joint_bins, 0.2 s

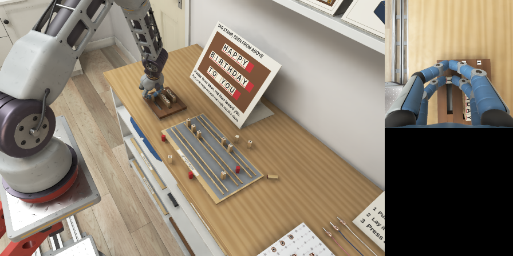R joints -30 56 105 82 21 -49, 670 376 52, 3 43 -90, 100 0 4, 0, tips 18 -5 146, 18 6 145, -18 11 147, -18 -12 146. Torso joints 540. Base. Camera 295 -554 834, 38 59 -72, 85 -53 1

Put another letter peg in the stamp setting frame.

127 127 132 146 124 109 1 128 123 130 128 134 131 128 133 131 128 123 131 128 128 128 128
